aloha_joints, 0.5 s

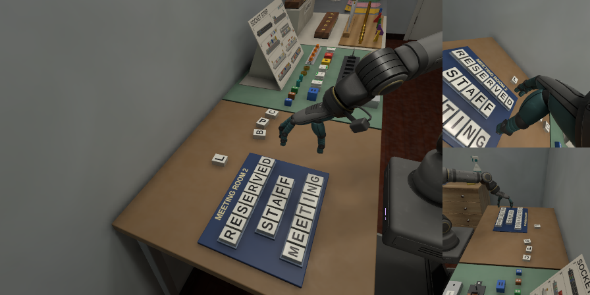R joints -48 -8 -12 112 -31 49 51, 418 188 154, 1 0 -100, 100 0 1, 70, tips 12 -2 104, 18 80 106, 3 80 105. Torso joints 379. Base. Camera 361 676 556, 36 -67 -65, -90 -43 -6
[-0.843, -0.146, -0.215, 1.958, -0.540, 0.847, 0.889, 0.87, 0.012, -0.002, 0.104, 0.018, 0.080, 0.106, 0.003, 0.080, 0.105, 0.379, 0.000, 0.000, 0.000]

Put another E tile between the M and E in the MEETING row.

[-0.844, -0.144, -0.213, 1.961, -0.543, 0.846, 0.896, 0.87, 0.012, -0.002, 0.105, 0.018, 0.080, 0.106, 0.003, 0.081, 0.105, 0.379, 0.000, 0.000, 0.000]
